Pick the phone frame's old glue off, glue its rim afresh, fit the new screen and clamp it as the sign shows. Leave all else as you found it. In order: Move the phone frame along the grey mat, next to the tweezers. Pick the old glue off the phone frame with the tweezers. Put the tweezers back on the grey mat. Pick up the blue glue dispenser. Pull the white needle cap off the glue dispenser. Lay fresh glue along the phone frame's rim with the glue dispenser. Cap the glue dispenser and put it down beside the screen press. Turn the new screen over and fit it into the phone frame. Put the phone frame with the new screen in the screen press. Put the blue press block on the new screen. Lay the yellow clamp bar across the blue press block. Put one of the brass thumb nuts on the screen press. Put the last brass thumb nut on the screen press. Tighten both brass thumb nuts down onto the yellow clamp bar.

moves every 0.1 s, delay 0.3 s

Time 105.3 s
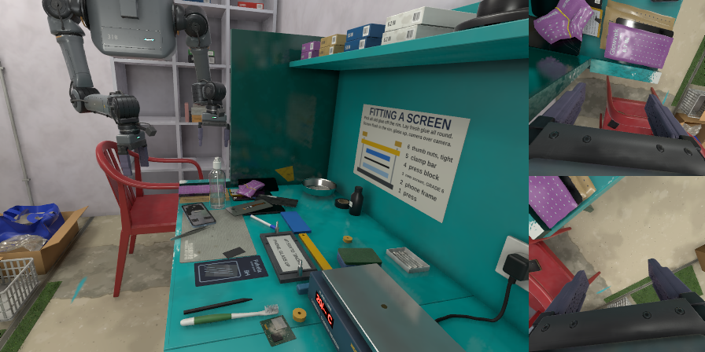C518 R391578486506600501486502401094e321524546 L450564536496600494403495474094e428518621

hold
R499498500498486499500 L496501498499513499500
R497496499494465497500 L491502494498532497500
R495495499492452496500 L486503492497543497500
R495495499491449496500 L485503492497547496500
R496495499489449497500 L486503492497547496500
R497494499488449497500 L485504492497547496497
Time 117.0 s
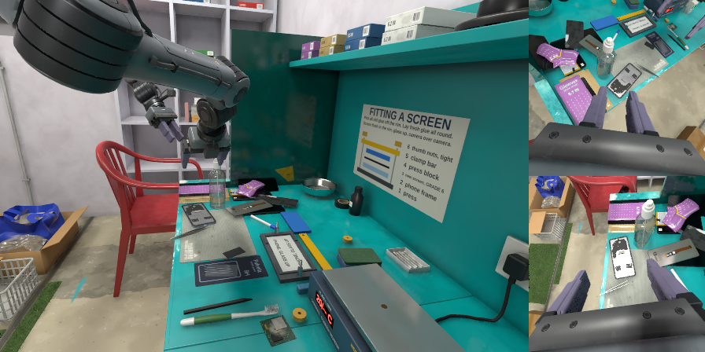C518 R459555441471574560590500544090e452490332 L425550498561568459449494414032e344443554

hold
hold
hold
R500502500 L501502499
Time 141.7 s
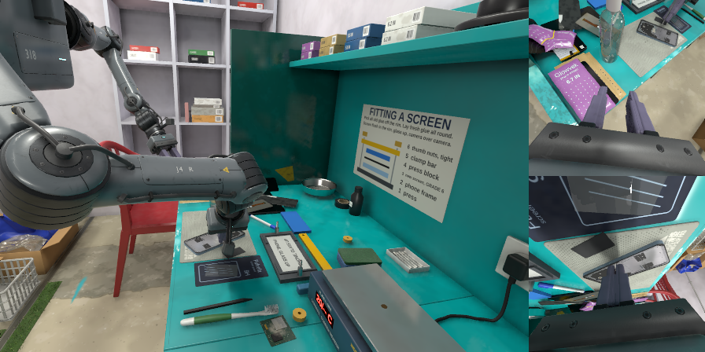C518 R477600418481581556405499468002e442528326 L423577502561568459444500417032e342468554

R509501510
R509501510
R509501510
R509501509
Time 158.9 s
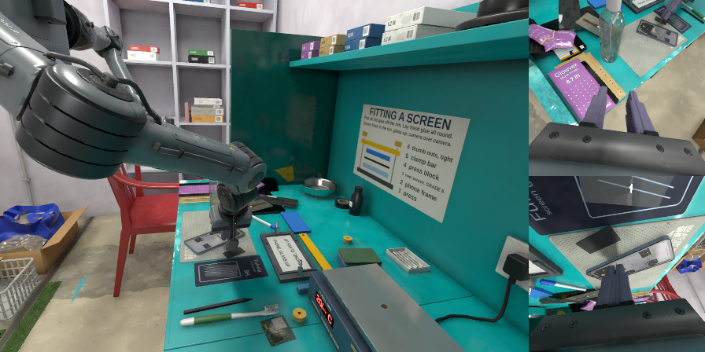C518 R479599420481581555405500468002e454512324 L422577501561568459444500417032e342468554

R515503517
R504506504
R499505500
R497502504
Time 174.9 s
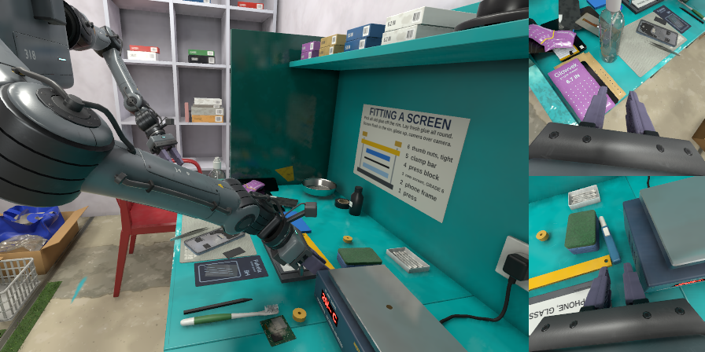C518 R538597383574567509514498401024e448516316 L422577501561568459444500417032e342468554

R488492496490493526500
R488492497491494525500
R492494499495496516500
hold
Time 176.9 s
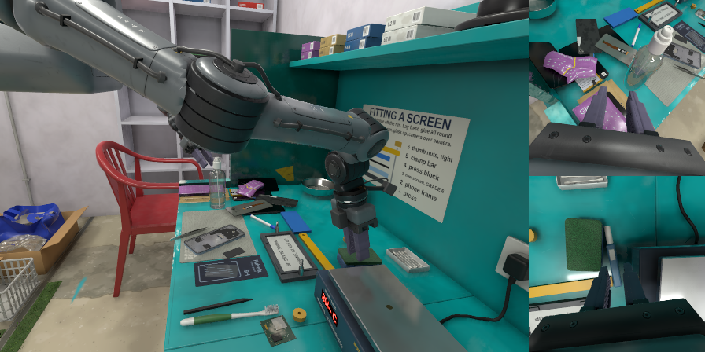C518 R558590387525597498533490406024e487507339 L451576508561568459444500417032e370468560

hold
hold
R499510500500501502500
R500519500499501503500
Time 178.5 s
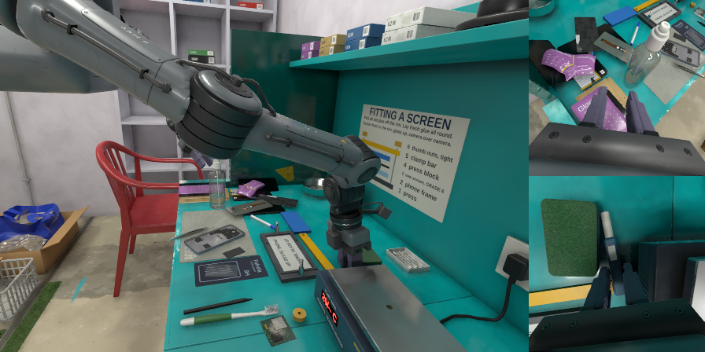C518 R556604387521598497532491406024e486511346 L450577508561568459444500417032e369468560

R500504500500501500500
R500505500
R500504501
R500502501
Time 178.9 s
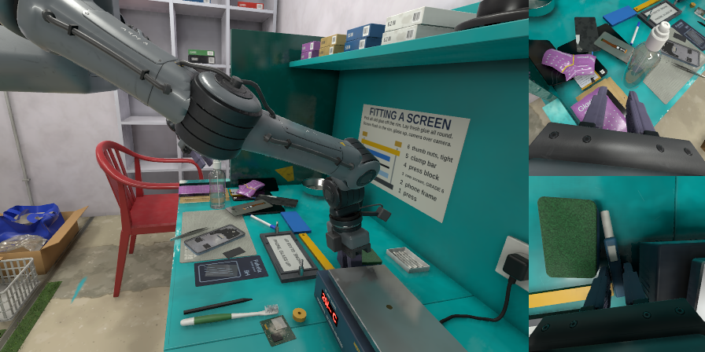C518 R556605387521598497532491406024e485511347 L450577508561568459444500417032e369468560

hold
hold
R500500500500500500477
hold
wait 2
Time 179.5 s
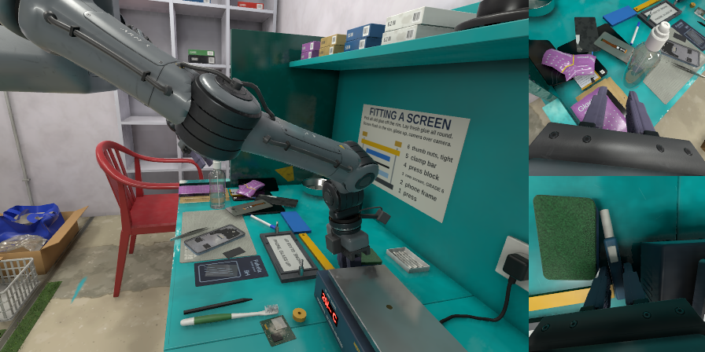C518 R556607387521598497531491405024e485511348 L450577508561568459444500417032e369468560

hold
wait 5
R500494500
R500487500
R501479499
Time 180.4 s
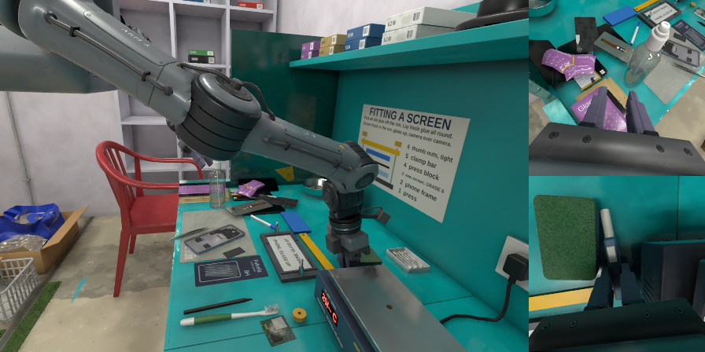C518 R556607387521598497531491405017e485511348 L450577508561568459444500417032e369468560

R501473499
R500470500
R500471500
R500482500
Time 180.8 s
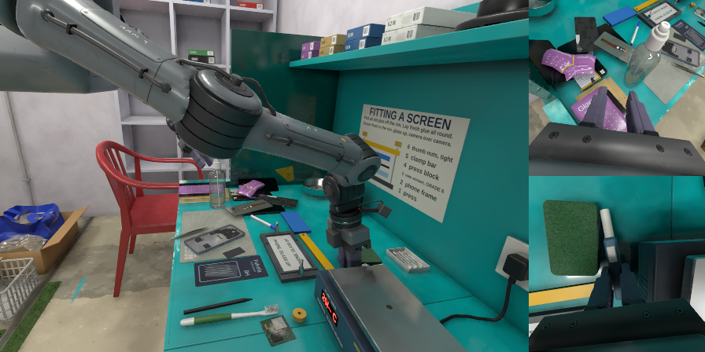C518 R556601387521598497531491405017e486510345 L450577508560568459444500417032e369468560

R500494500
hold
hold
B498500500
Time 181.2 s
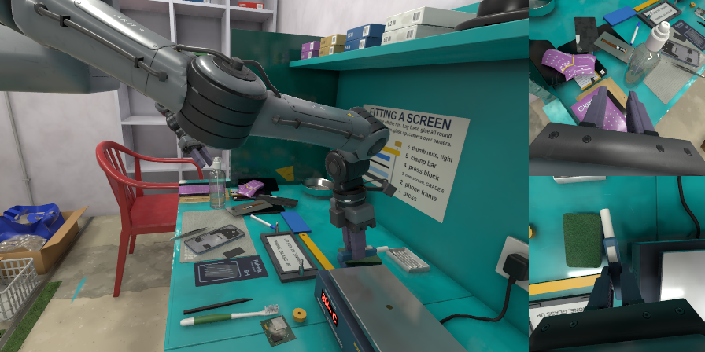C518 R556590387521598497531491405017e487506342 L450577508561568459444500417032e369468560

B490500500
R499501500 B476500500
B461500500
B452499501
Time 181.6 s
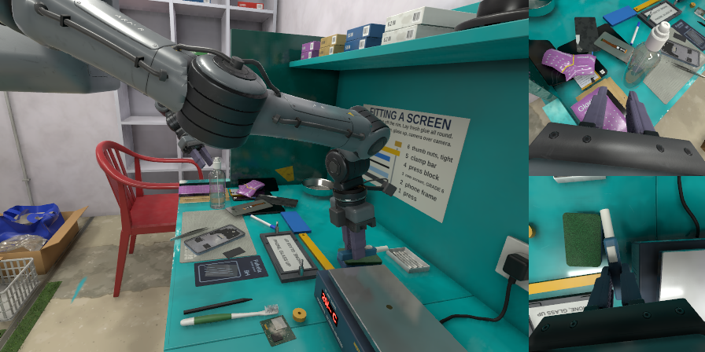C518 R556590387521598497531491405017e487506342 L450576508561568459444500417032e369468560

B451499501
B459500500
B473500500
B490500500
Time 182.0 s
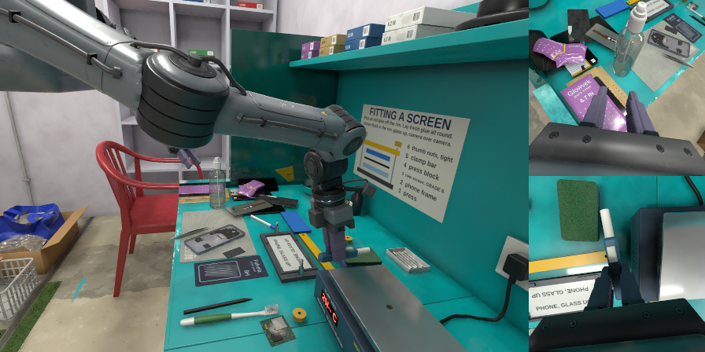C518 R541590384521598497531491406017e473506339 L434577504560568459444500417032e354468557

hold
hold
hold
hold
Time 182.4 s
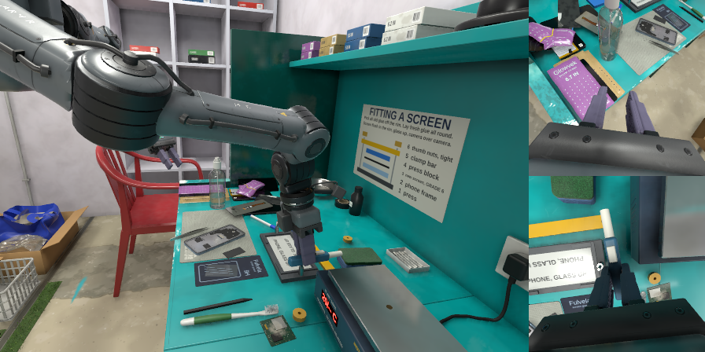C518 R528591381521598497532491406017e460506336 L421577501560568459444500417032e341468554

hold
hold
R484512491505504502500
R470525482509508503500
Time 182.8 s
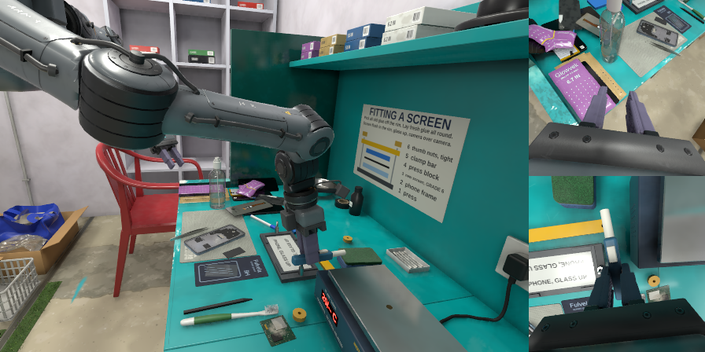C518 R529590381521598497531491406017e461506336 L422577502561568459444500417032e342468554

R475533484507506502500
R491531494
R501522502
R501514502500500500510
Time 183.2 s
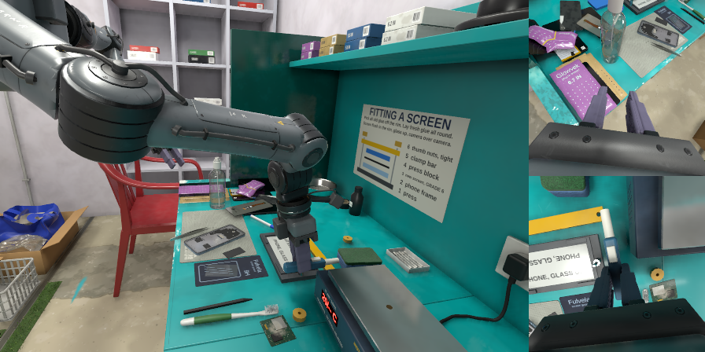C518 R523595378519598502526497403017e456510328 L423576502561568459444500417032e342468554

R499507499500500500508
hold
hold
hold
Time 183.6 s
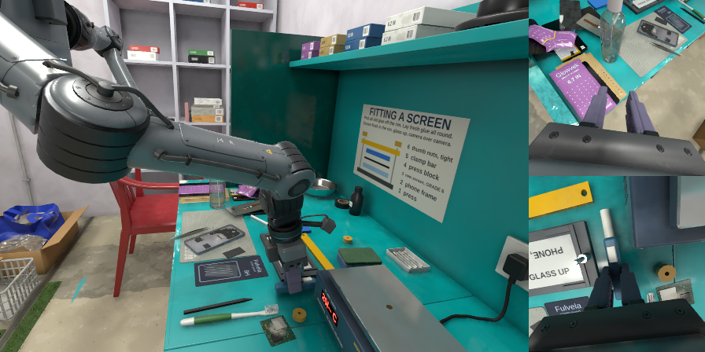C518 R521606377519598505524500403017e454514328 L423576502561568459444500417032e342468554

hold
R500500500500500498500
R502500500502500491500
R502499500505500483500
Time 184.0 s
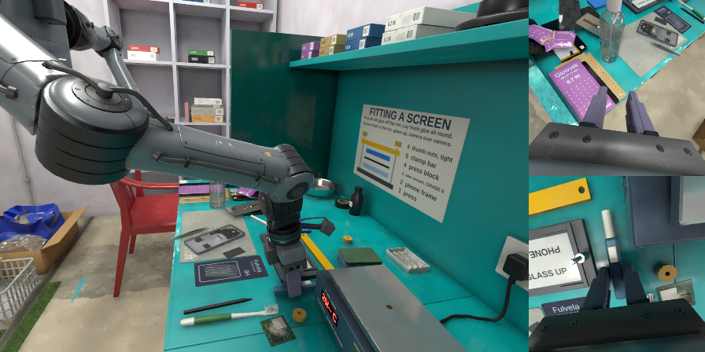C518 R521606377519598505524500403025e454514328 L423577502561568459444500417032e342468554

R500499499506500479500
R500499499506500478500
R501498501506500478500
R501498501506500478500
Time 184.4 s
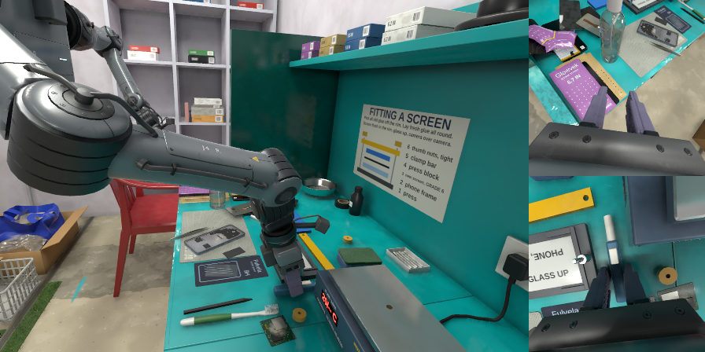C518 R522606377532595508524500403025e449516320 L423576502561568459444500417032e342468554

R500499500507500478500
R499500499506500480500
R499500499503500487500
hold
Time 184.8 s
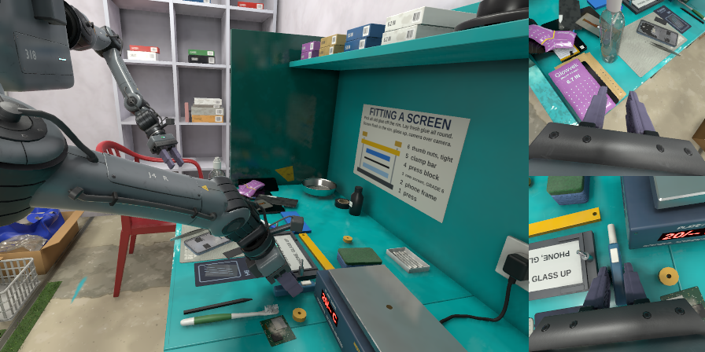C518 R522605377560579515524500403025e440518307 L423577502561568459444500417032e342468554

hold
R501500500
R500500500501500500475
hold
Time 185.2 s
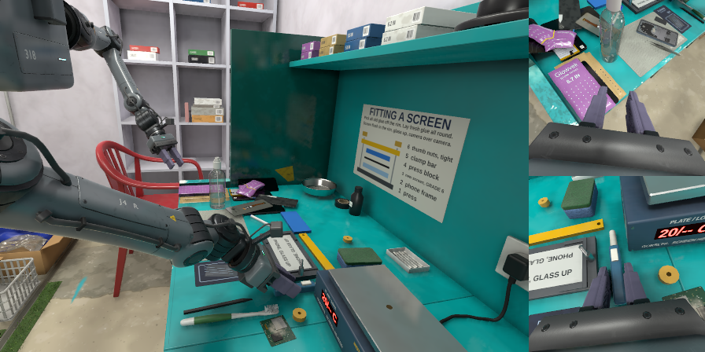C518 R522605377574565518524500403025e436520305 L422577502561568459444500417032e342468554

R500500500500500500500
hold
hold
hold
